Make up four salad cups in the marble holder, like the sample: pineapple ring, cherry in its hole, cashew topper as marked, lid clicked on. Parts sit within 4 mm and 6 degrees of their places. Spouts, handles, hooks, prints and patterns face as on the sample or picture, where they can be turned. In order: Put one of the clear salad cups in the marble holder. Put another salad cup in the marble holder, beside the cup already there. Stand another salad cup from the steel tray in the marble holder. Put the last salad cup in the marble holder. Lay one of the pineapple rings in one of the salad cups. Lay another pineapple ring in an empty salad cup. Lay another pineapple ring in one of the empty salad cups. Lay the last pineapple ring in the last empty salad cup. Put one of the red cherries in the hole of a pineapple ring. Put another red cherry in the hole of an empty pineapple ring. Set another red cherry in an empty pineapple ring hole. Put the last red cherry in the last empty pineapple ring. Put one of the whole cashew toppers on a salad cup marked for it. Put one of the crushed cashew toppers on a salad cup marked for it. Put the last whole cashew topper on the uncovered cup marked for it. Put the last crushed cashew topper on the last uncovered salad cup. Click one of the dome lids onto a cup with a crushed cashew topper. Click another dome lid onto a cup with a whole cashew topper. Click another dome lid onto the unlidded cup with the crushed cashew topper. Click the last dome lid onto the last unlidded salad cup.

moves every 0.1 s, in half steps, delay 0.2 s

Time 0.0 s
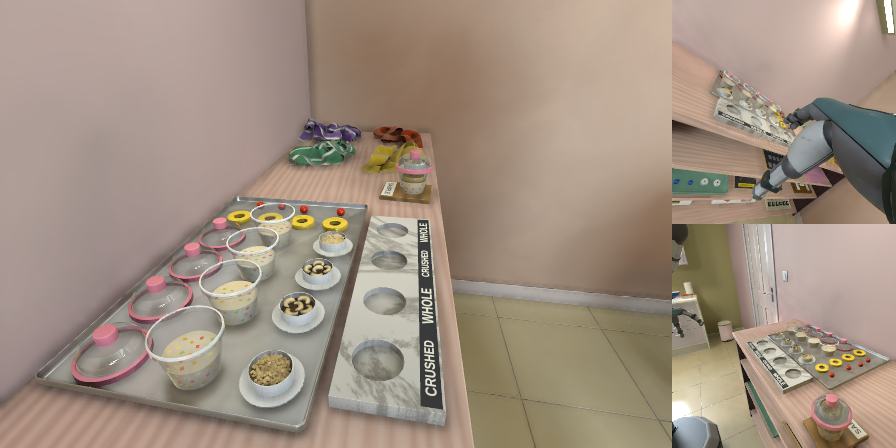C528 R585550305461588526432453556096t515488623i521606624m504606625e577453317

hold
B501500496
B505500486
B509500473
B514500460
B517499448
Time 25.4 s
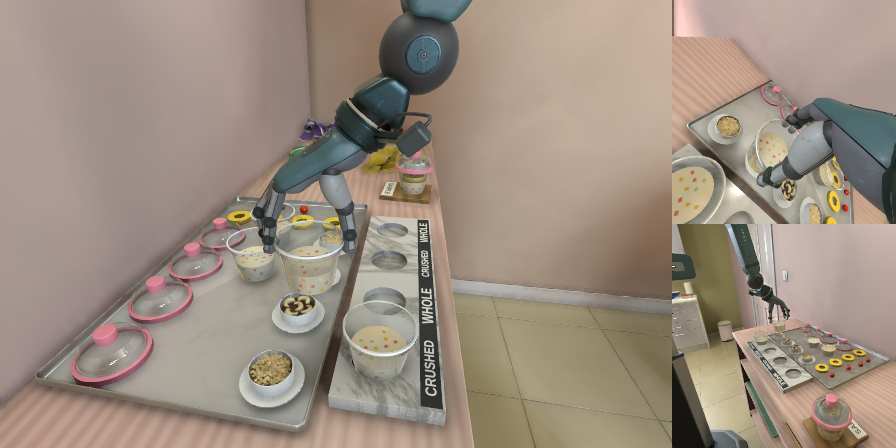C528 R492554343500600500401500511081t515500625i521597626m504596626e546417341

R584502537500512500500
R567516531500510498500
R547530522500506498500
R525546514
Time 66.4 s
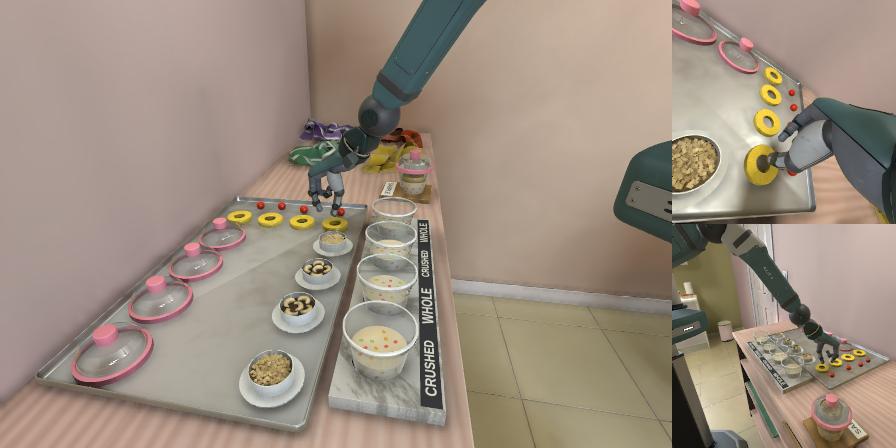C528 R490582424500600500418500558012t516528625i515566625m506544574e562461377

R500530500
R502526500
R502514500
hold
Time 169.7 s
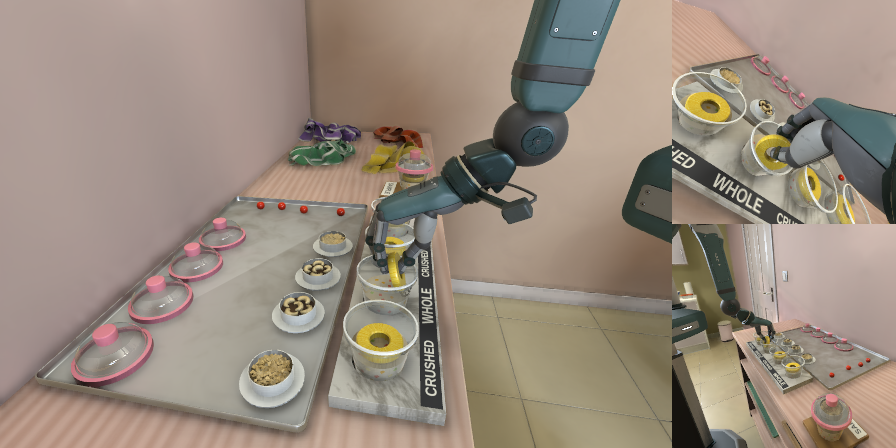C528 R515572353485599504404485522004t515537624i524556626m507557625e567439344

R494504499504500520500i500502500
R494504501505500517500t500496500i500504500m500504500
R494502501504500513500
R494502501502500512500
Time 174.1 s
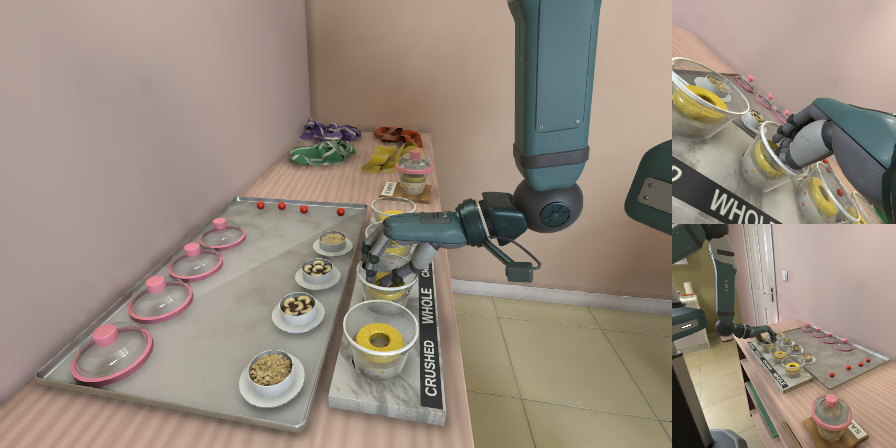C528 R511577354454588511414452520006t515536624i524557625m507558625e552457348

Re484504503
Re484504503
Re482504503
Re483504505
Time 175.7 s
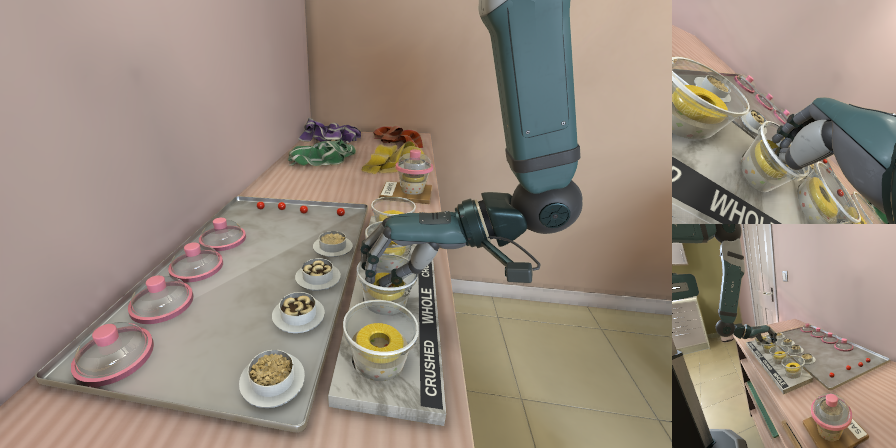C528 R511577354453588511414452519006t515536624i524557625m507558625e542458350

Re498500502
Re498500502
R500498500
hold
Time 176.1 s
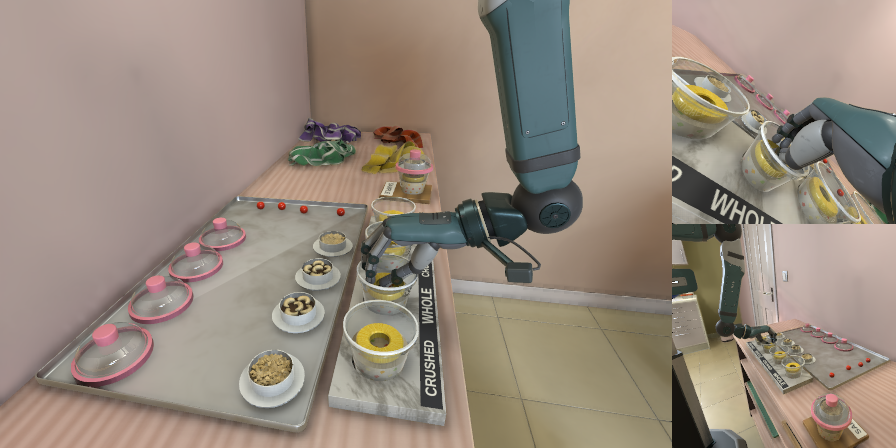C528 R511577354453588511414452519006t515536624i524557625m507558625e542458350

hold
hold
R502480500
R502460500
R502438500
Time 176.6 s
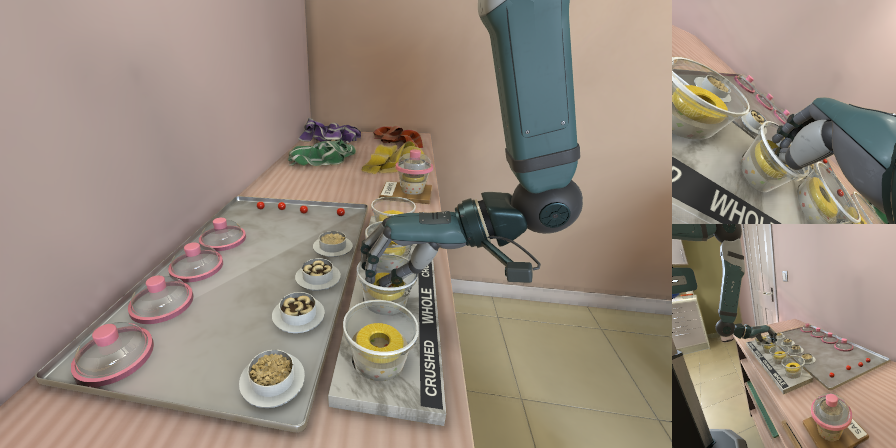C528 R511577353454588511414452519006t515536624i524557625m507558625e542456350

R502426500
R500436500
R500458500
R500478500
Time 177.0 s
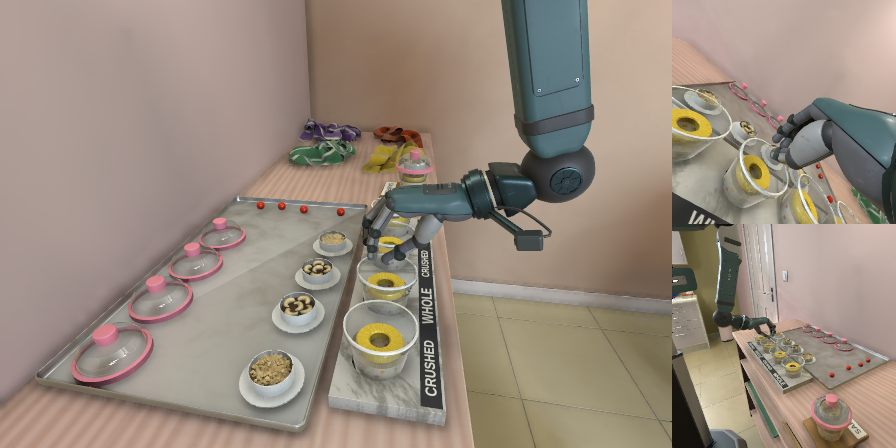C528 R511563353453588511414452519006t515536624i524557625m507558625e544442350

hold
hold
hold
Rt500499501i500503501m500499500
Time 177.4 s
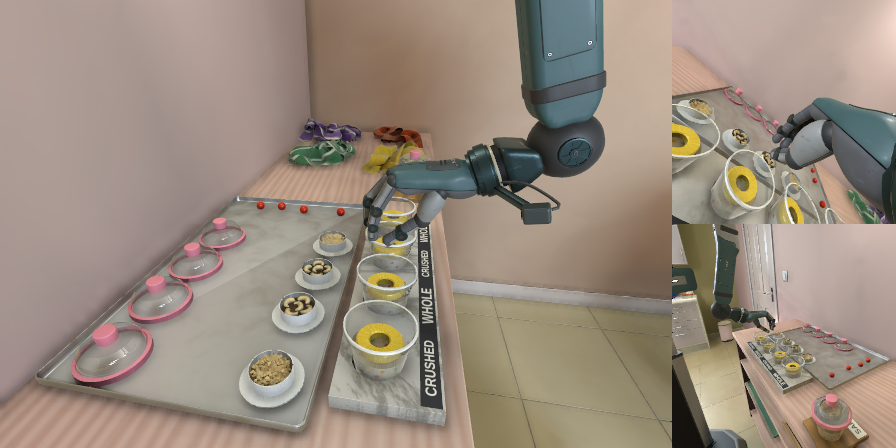C528 R511559353454588511414452519006t515536624i524557625m507558625e544439350

Rt500489503i500514503m499492493
Rt500472503i497529503m498484476
Rt501467501i496533500m499486460
Rt501466497i494529496m501496462
Rt501477496i495518496m501501478
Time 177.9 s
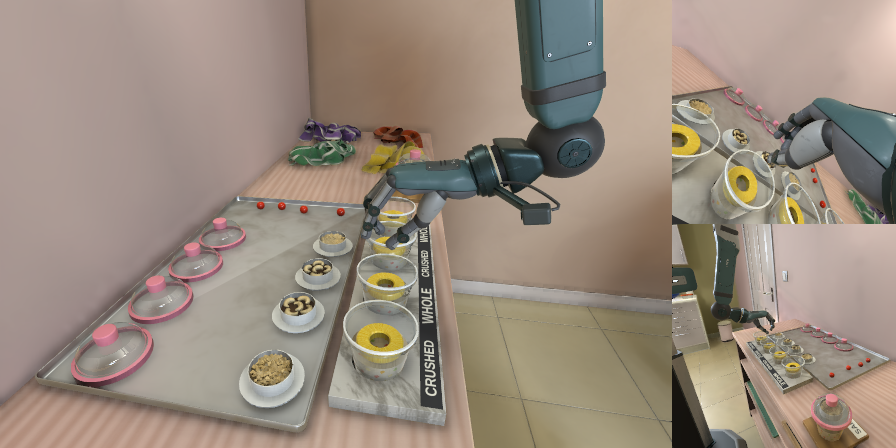C528 R511559353454588511414452519029t515517628i522580629m505544607e544439350

Rt500486496i496512496m501501492
Rm500501496
hold
hold
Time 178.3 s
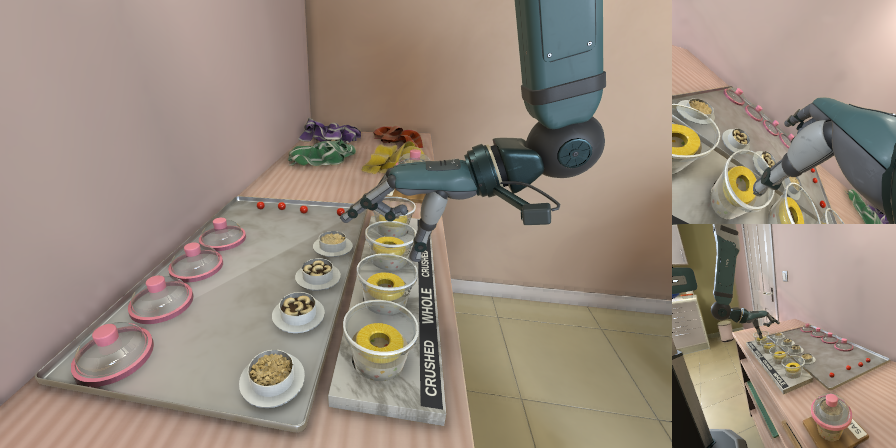C528 R511559353454588511414452519070t516489623i516604624m506543577e544439350

hold
R493500516500504498500t500516502i500483502
R486502533499508496500t500518502i500481502
R478504555497512492500t500516501i500485501
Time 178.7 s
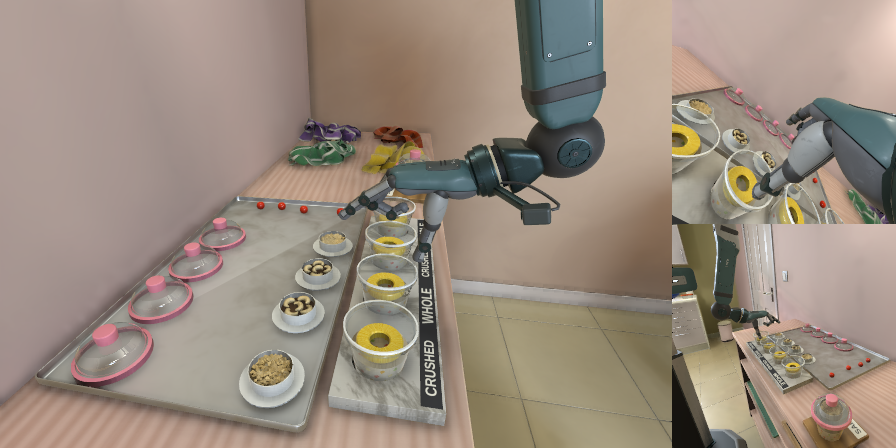C528 R511559354454588511414452520071t515488623i516605624m506544574e545439350

R470504571496514489500t500512500i500488500
R468504579496514487500t499513500i499488500
R466506583496516487500t500513500i500488500
R465506586496514487500t500511500i500488500
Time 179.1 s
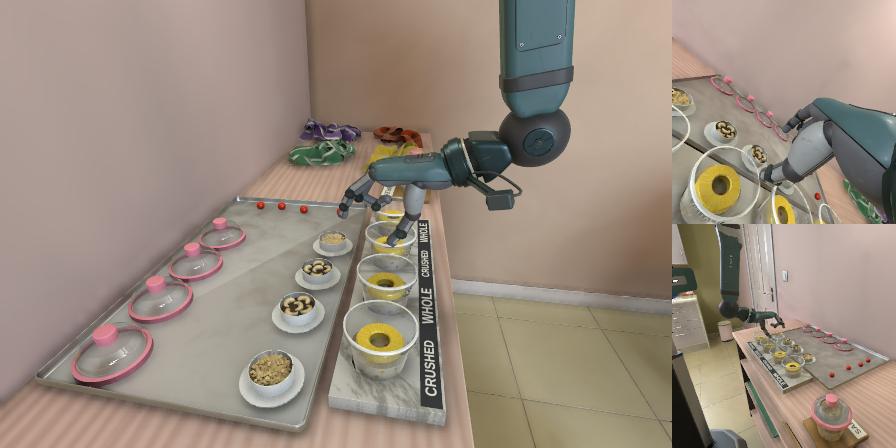C528 R505560367461591513414459529039t515509625i516583626m506544574e548435358

R465504588496514487500t500509500i500495500
R467504587496514487500t500502500i500495500
R467506585496512487500t500503500
R467506585494512487500t500502499i500496499
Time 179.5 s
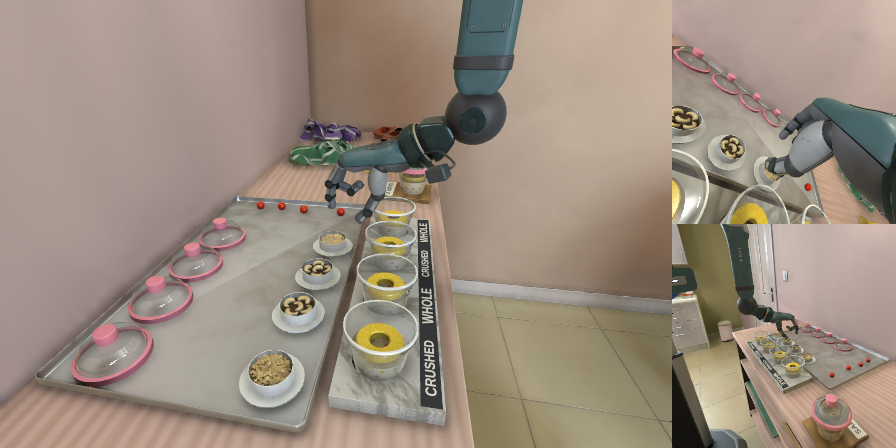C528 R498562385472595513414469540020t515523625i515571626m506544574e552434366

R467506585494512489500t500507498i500493498m500500497
R467506585494510489500t500502500i500498500m501500500
R467506585494510489500t500504499i500496499m500500499
R467506587494510489500t500504500i500496500m500500497
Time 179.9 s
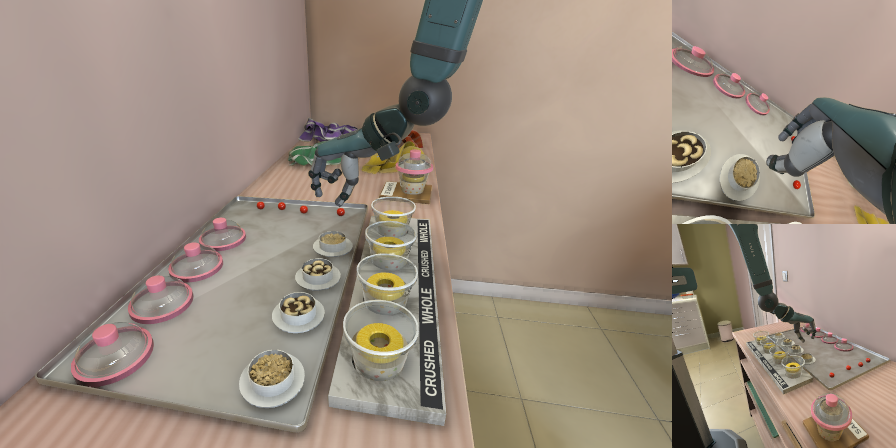C528 R490564403482598510415479549012t515527623i516565624m506544573e554437372

R467504585494508489500t500498501i499503501m500500501
R470506579492508487500
R473508572489508486500
R472516570492506489500
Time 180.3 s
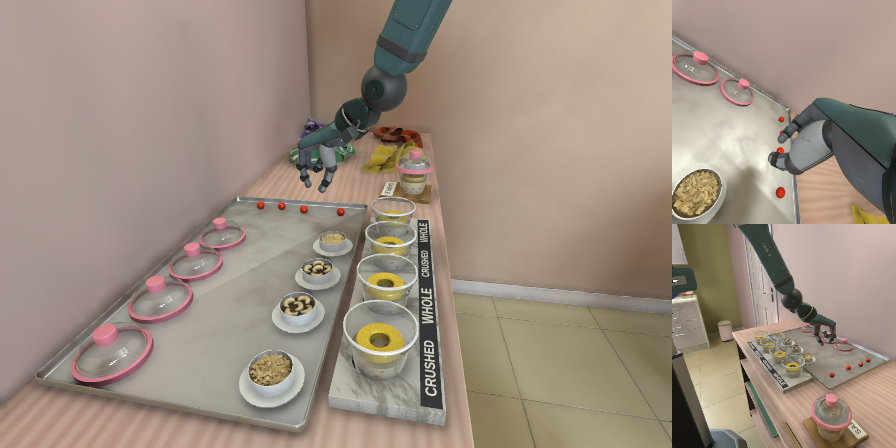C528 R483565421492599506417490555012t515528624i515566625m506543572e556445378

R474528570495506493500
R480546557497504496500
R484556537500502500500
R493548520
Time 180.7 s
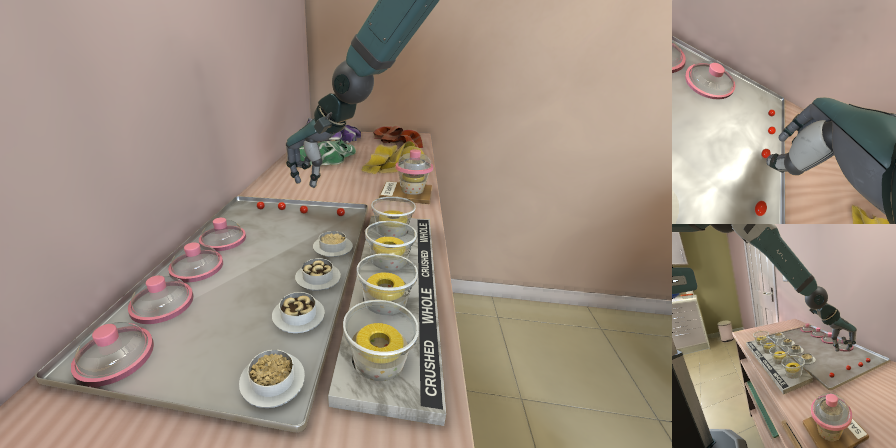C528 R477570436500600500420500560015t515526625i515568626m507543574e557464382

R499530506
R500514502
R500506500
hold
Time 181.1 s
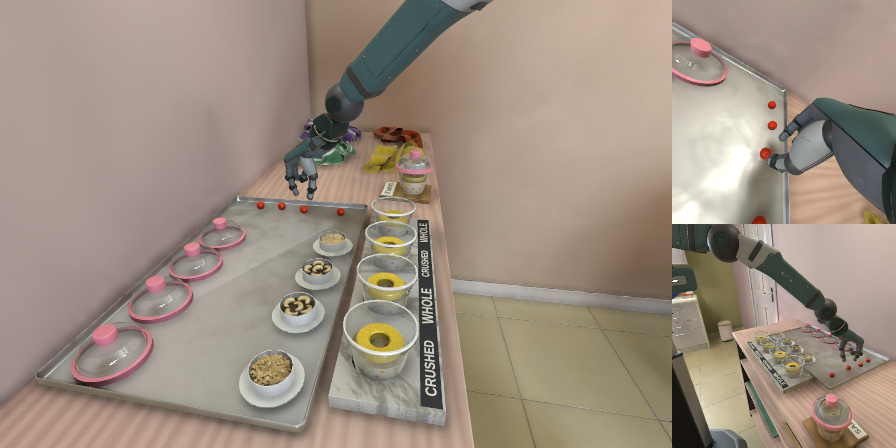C528 R476579440501600500420500560015t515526625i515568626m507543574e558475382

hold
R500500500
hold
R500502500
R500510500
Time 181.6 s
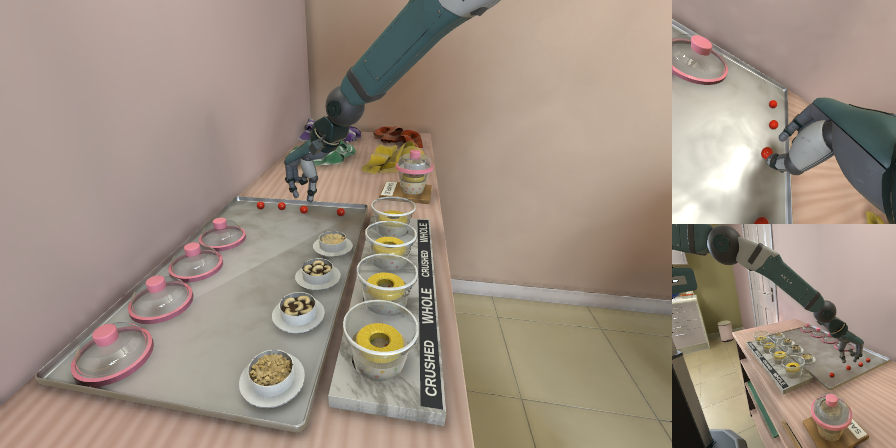C528 R476580440500600500420500560015t515526625i515568626m507543574e558476382

R500520500
R500524502
R500524502
R500522500
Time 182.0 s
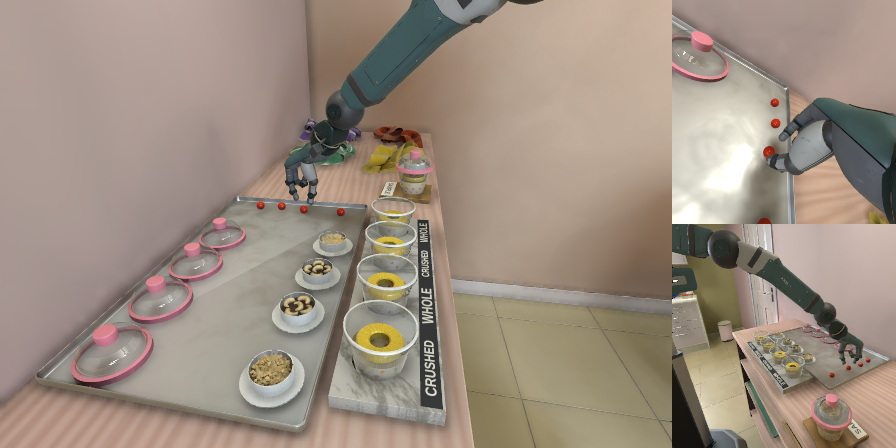C528 R476583440500600500420500560015t515526625i515568626m507543574e559481381

R500518500
R500510500
hold
hold
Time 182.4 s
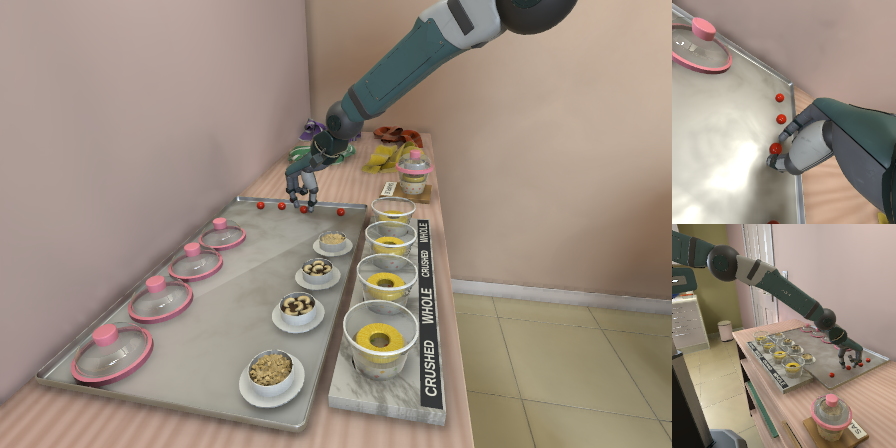C528 R476587440500600500420500560015t515526625i515568626m507543574e561489380

Rt500507500i500494500
hold
Rt500506500i501493500
Rt500503499i500496499
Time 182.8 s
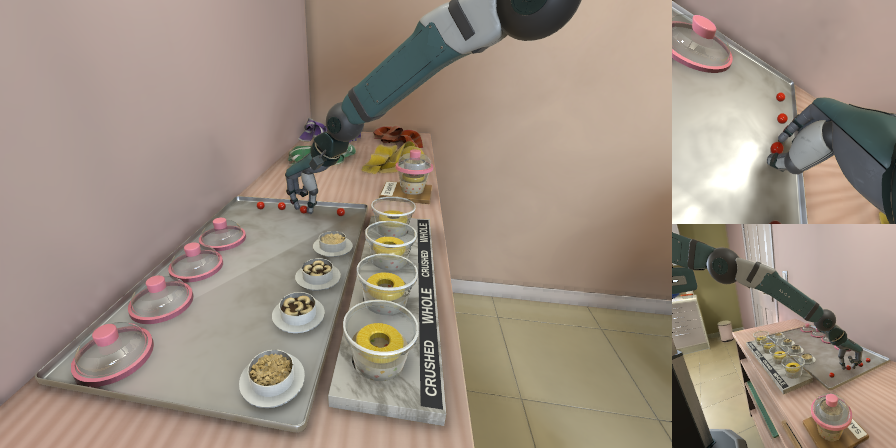C528 R476587440500600500420500560008t515530625i515564626m507543574e561489380

Rt501506498i501493498m500500498
Ri501494498m500500497
R500498500m500500497
R500492500t500506499m500500497
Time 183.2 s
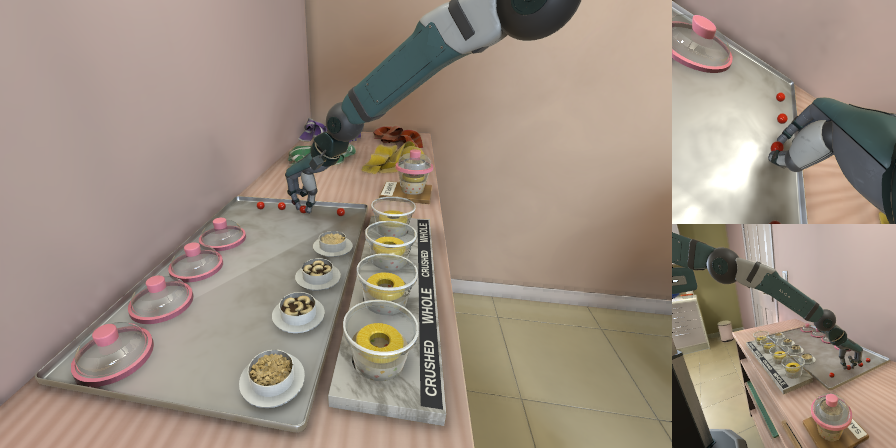C528 R476587440500600500420500560006t515532624i515561625m507544572e561489380

R500482500m500500497
R502472500500500500500m500500497
R502468500
R500468500
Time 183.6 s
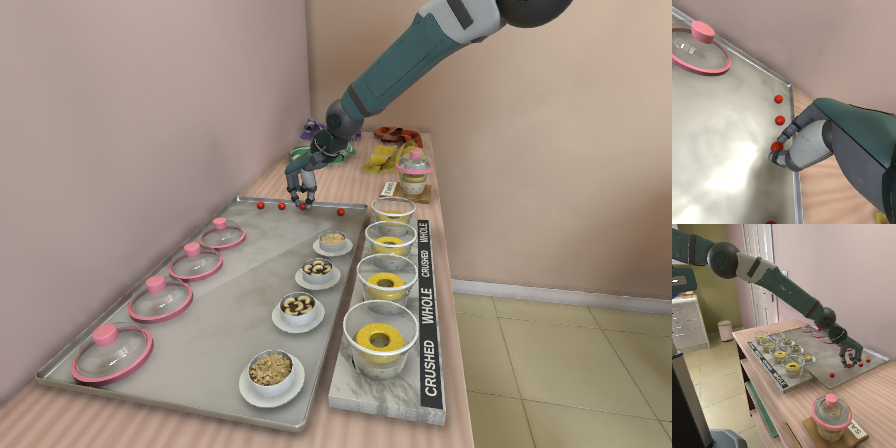C528 R476584440500600500420500560005t515532625i516561625m507544569e559482381

R500474500m500500498
R502486500
R502496500
hold
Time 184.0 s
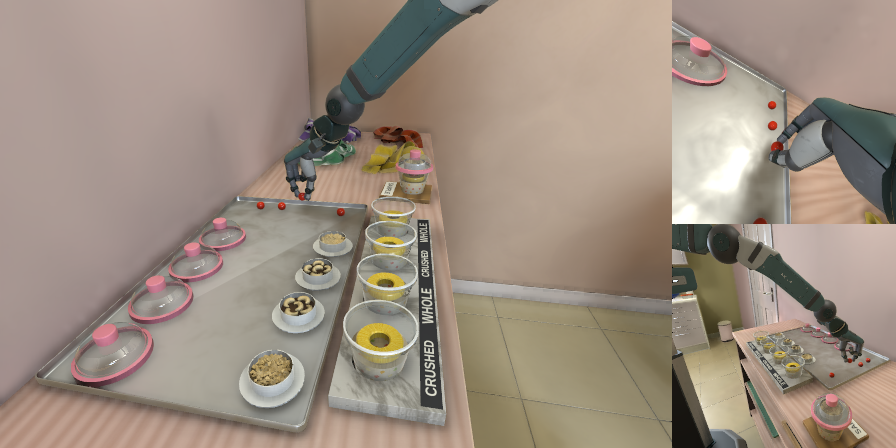C528 R476579440500600500420500560005t515532625i516561625m507544566e558474382

hold
R507484495
R520468488
R544462472
R569464455500502500500
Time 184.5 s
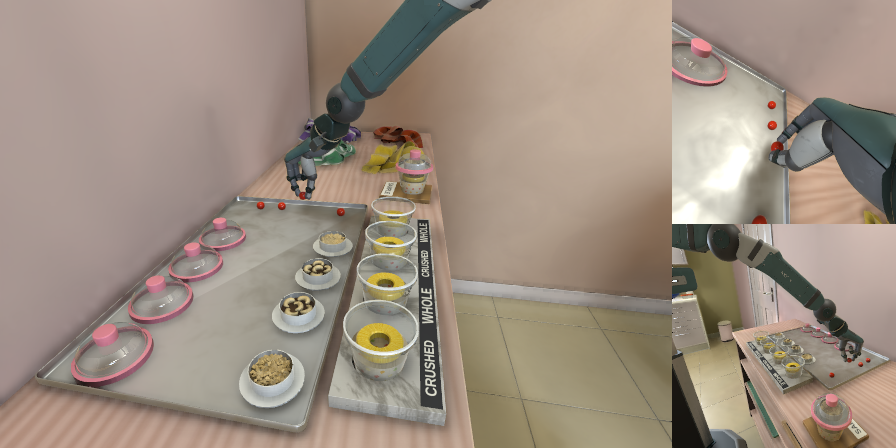C528 R477576439500600500420500560005t515532625i516561625m507544566e557467383

R584470446
R587478443
R589484443498502498500
R589484443
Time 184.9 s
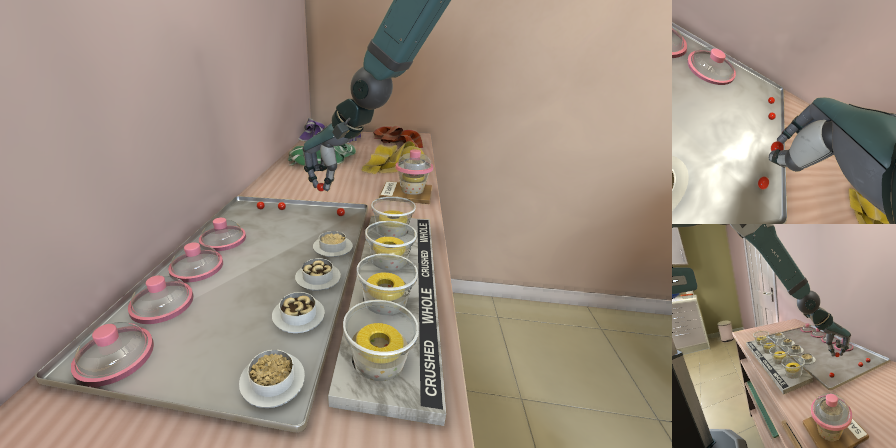C528 R492569429499600501421499561005t515532625i516561625m507544566e559443382

R589484443498502498500
R588486445t502506499
R577494451500502498500
R562506460
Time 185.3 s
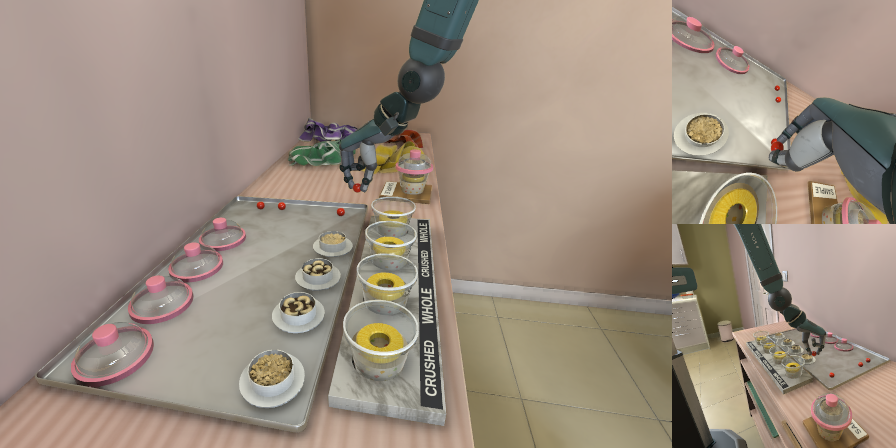C528 R512565416499600500422499562005t515532625i516561625m507544566e563430381

R540526474
R522540488
R511540494
R504532497
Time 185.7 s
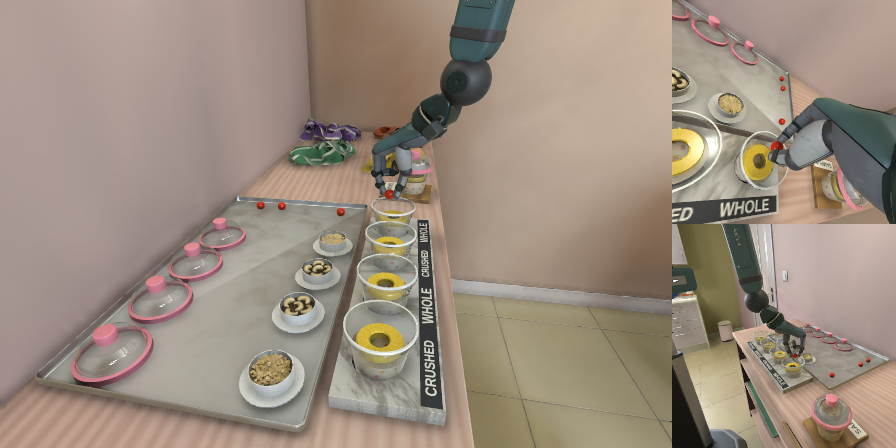C528 R523568409500600500422500563005t516532625i516561625m507544566e563431382

R500524500
R500520500
R500512500
hold
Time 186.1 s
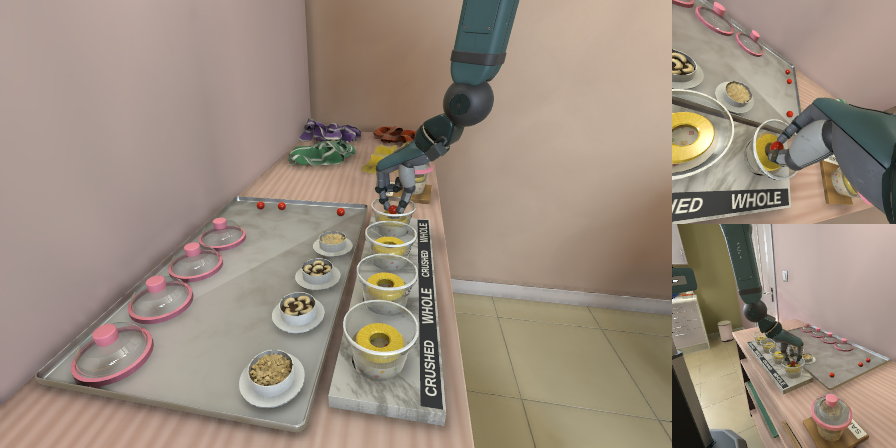C528 R524575409500600500422500563005t516532625i516561625m507544566e562436383

hold
Rt500504499i500496499
Rt500501500i500499500
Rt500499500i500501500
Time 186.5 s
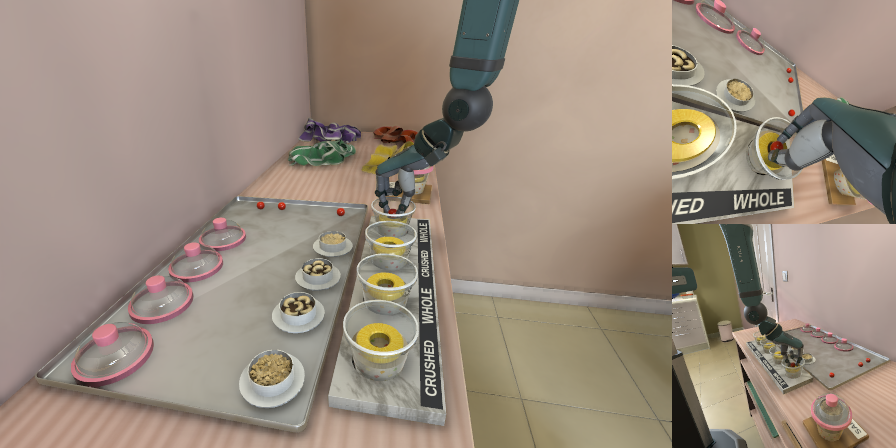C528 R524576408500600500422500563005t516532625i515562625m507544566e562437383

Rt500497500i500503500
Rt500495500i500504500
Rt500496500
hold
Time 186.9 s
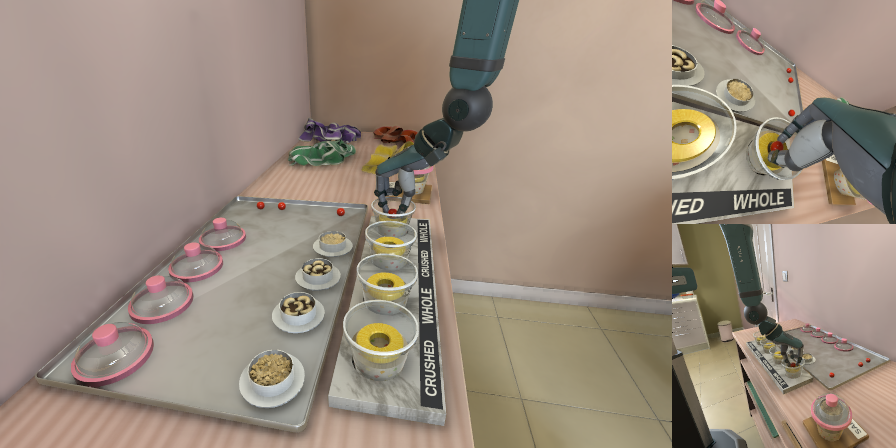C528 R524576408500600500422500563009t516530625i515564626m507544566e562437383

Rt501498500i500502500
R500498500
R500484500t501498500i500502500
R498466502t500499500i500499500m500500502
R495454507t499500500m500500505
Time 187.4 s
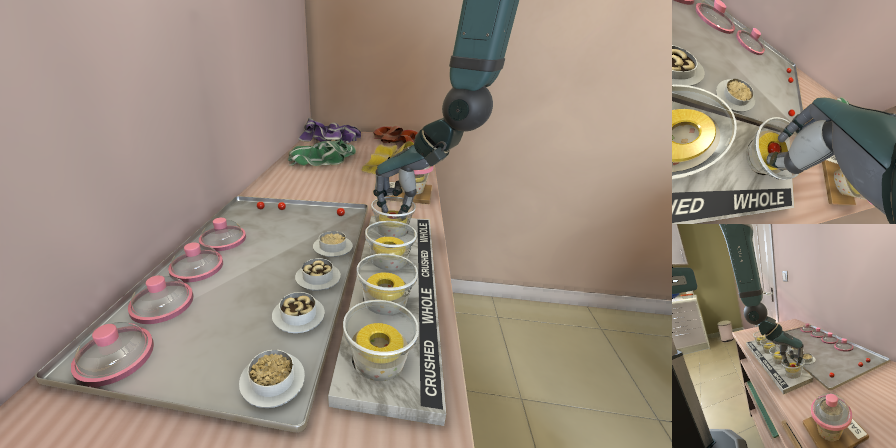C528 R524576408500600500422500563013t516527625i515567626m507544566e562435383

R488454514500502500500t499499500i500501500m500500506
R467470532m499500505
R447488552500502500500
R435502565m500500502
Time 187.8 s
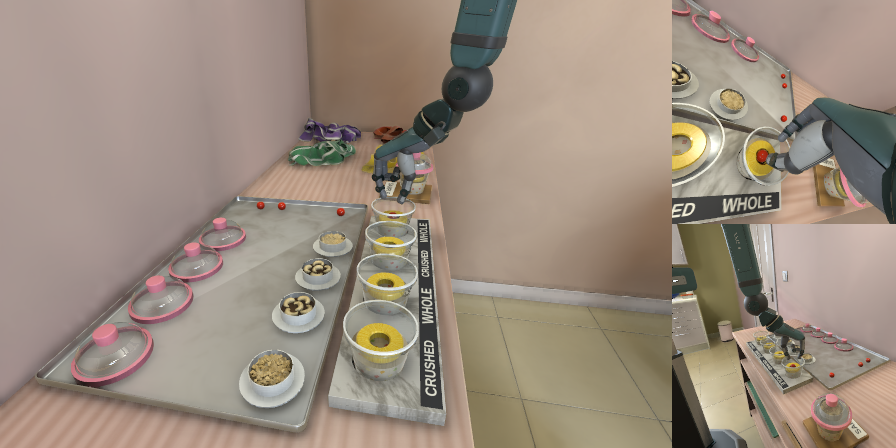C528 R522566411500600500423500563014t516526625i516567626m507543571e564429381

R431510569500502500500
R433520569m500500501
R437530566
R452544551500502502500
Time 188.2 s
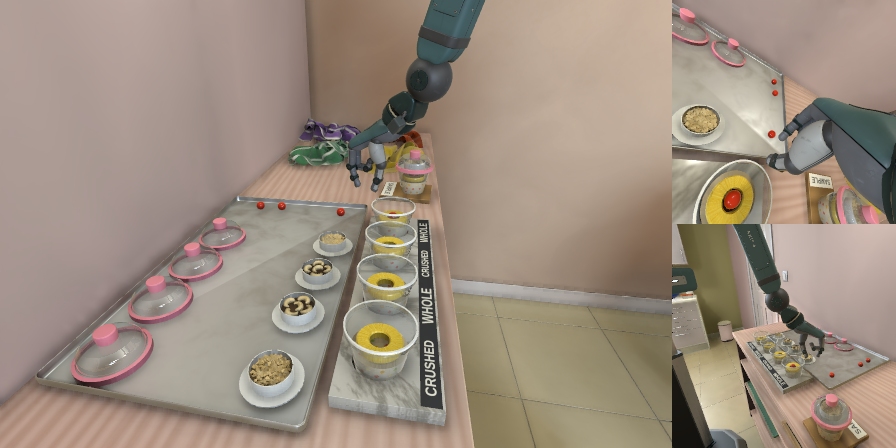C528 R508567425500600500424501564015t516526625i516568626m507543574e562438384

R469552532
R487544517
R497528505
R500514500
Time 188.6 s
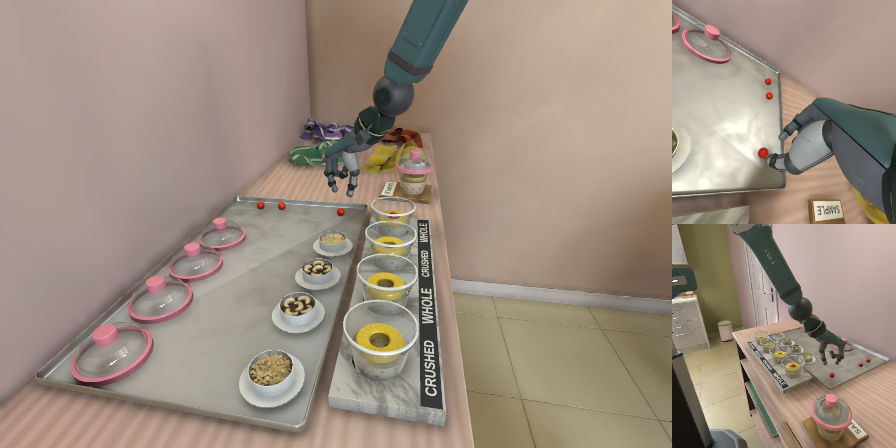C528 R498577435500600499424501565015t516526625i516568626m506543574e561453386

R500506500
hold
hold
hold
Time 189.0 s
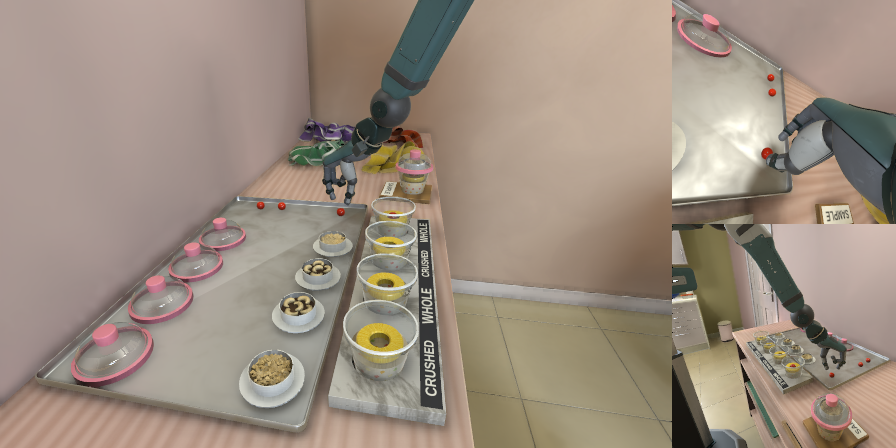C528 R498580435500600500424500565015t516526625i516568626m506543574e560455386

R500512500
R502522500
R502524500
R500522502
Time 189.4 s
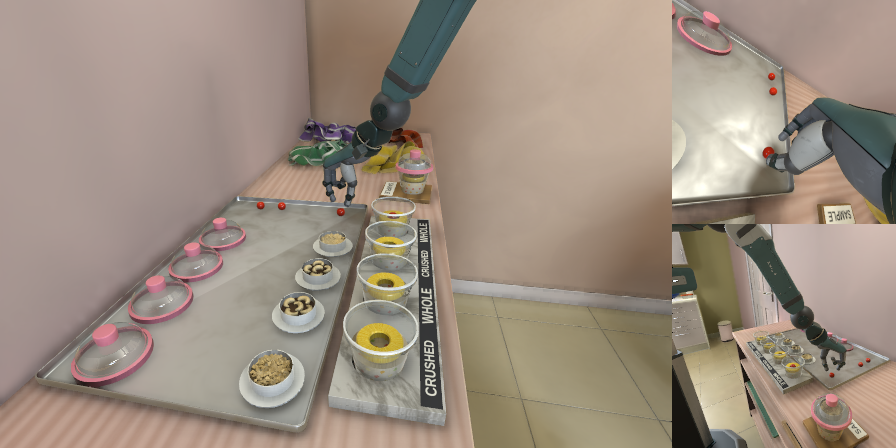C528 R498582435500600500424500565015t516526625i516568626m506543574e560457386

R500522500
R500518500
R500510500
hold
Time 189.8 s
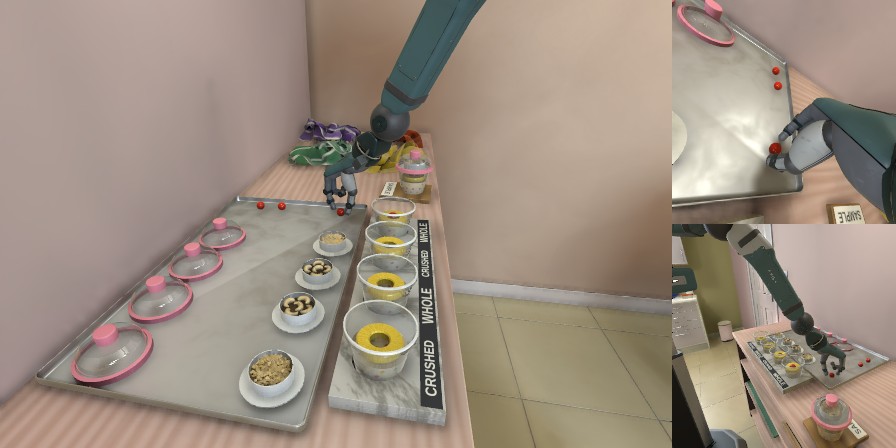C528 R498587435500600500424500565015t516526625i516568626m506543574e560462386

hold
Rt500506500i500494500
hold
Rt499506500i500494500
Rt500502499i500498499
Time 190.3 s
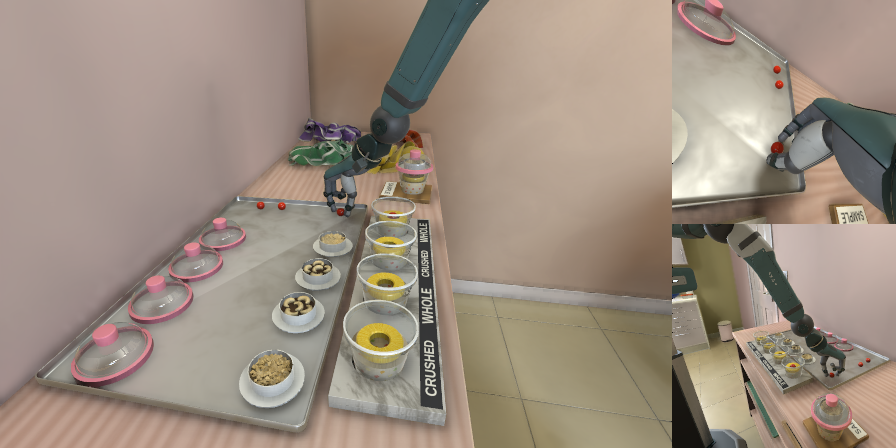C528 R498587435500600500424500565009t516530625i516564626m506543574e560462386

Rt500505498i500494498m500500499
Rm500500497
R500496500t500504499i500496499
R500488500m500500497
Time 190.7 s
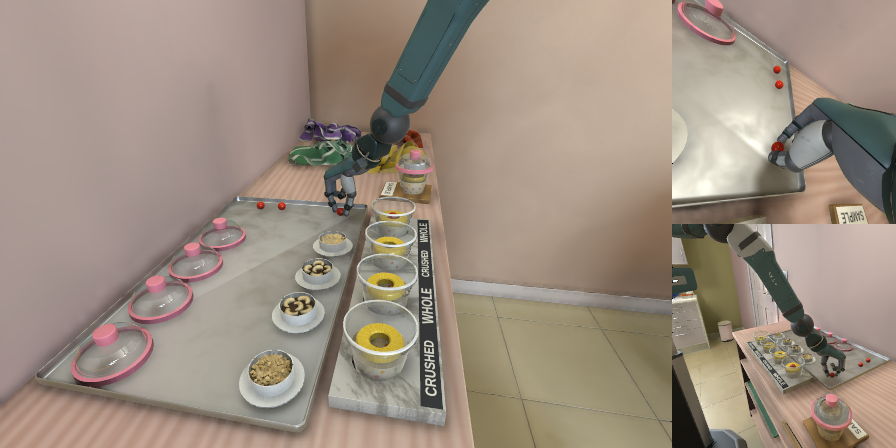C528 R498587435500600500424500565006t515531624i515562625m506544573e560462386

R502478500m500500497
R502468500
R500468500
R500472500
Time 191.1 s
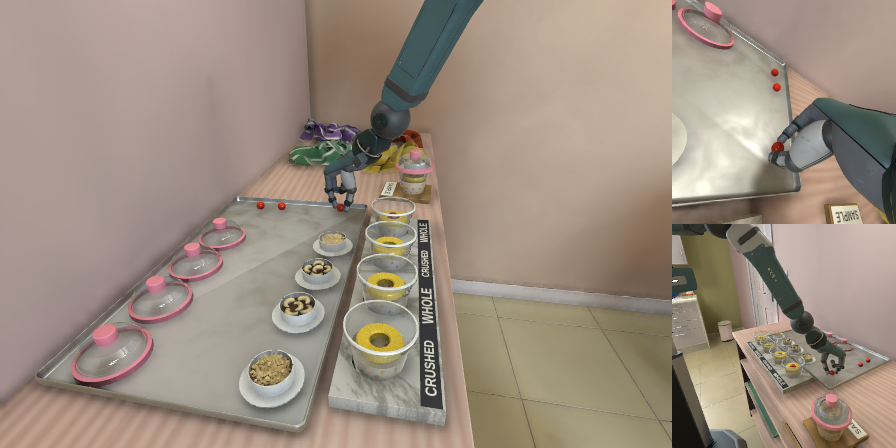C528 R498583435500600500424500565006t515531624i515562625m506544569e560458386

R500480500m500500499
hold
Rt501505499m500500499
Rm500500499
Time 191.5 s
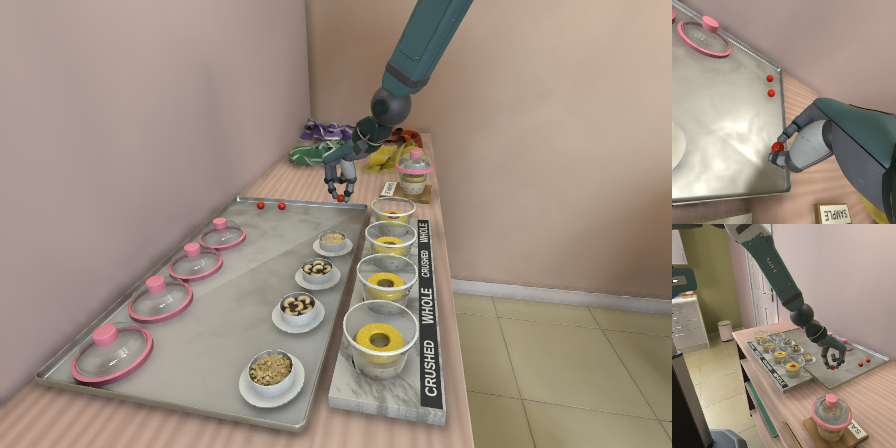C528 R498579435500600500424500565006t515531624i515562625m506544568e561454386

hold
R502488498m500500499
R503470493i501496499
R510454476500496500500
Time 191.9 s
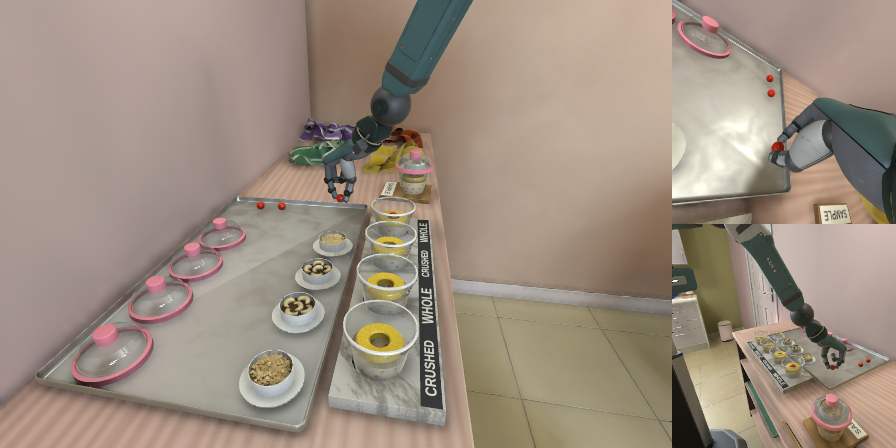C528 R498578435500600500424500565006t515532624i515562625m506544567e561453386

R522448445500494500500m500500499
R530456419500492500500
R535474404500490498500
R538486397500488498500
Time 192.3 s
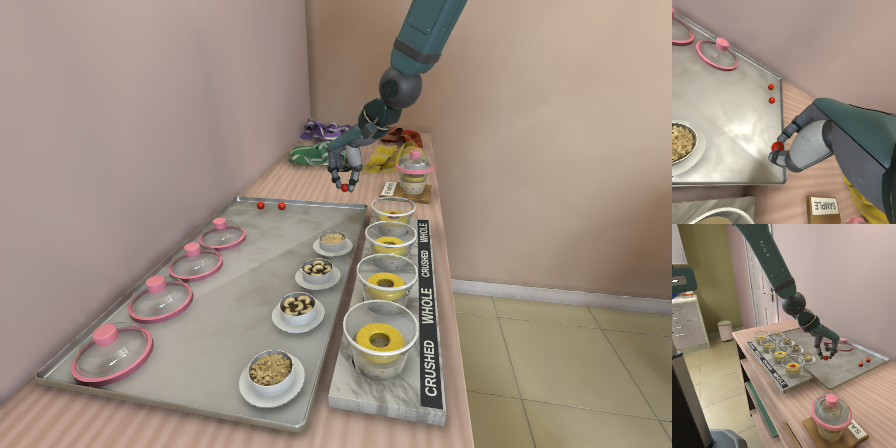C528 R502568424499600501422499562006t515532624i516562625m507544567e561438382

R538492397500488500500
R538492396498488500500
R536492396498486498500
R533496402498486498500
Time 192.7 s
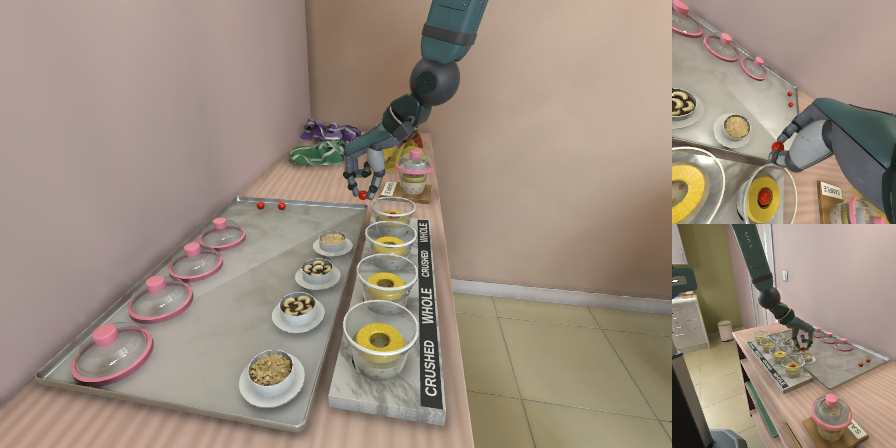C528 R511565402499600501416499555006t515532624i516562625m507544566e559428375

R529502415500488500500
R523516435500490500500
R514534455498492498500
R507542474
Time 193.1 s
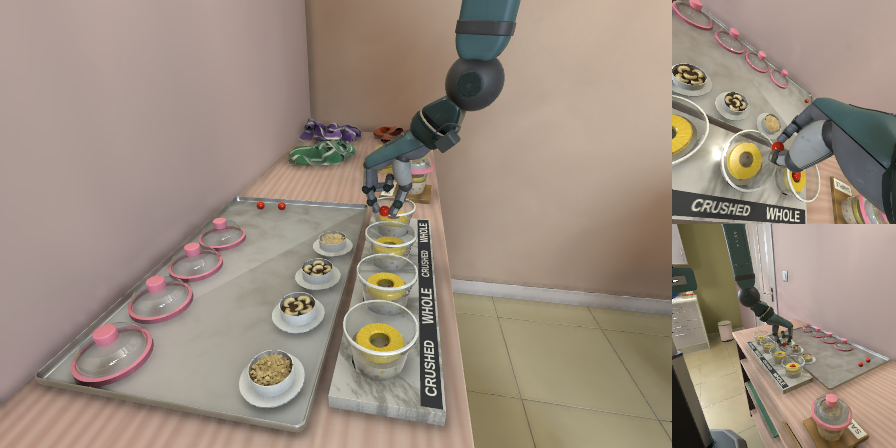C528 R518566384499600501412499547006t515532624i516562625m507544566e556426368

R502538489
R500530498
R500524500
R500516500
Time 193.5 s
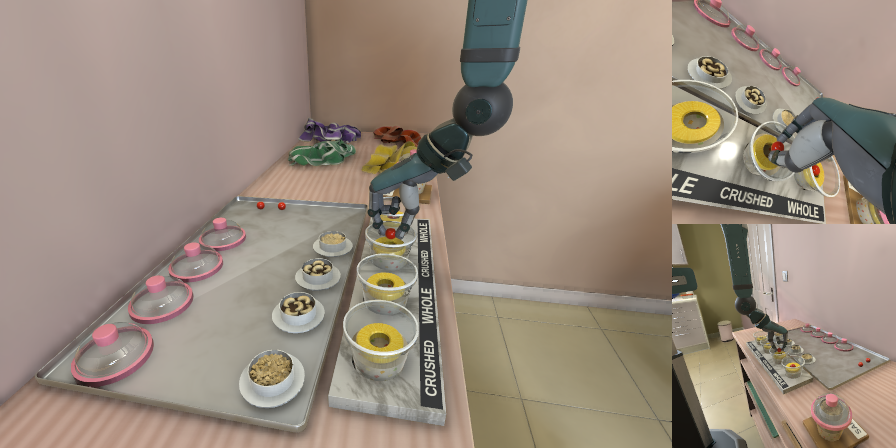C528 R519574381500600500411500545006t515532624i516562625m507544566e553433368

hold
hold
hold
Rt501502500i500498500
Rt500499500i500499500
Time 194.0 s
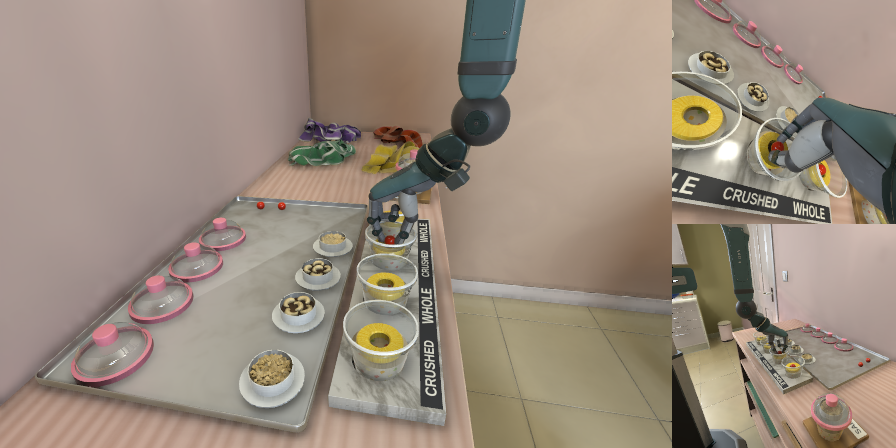C528 R519576381500600500411500545006t515532624i516562625m507544566e552436368

Rt500498500i500502500
Rt500498500i500503500
hold
hold
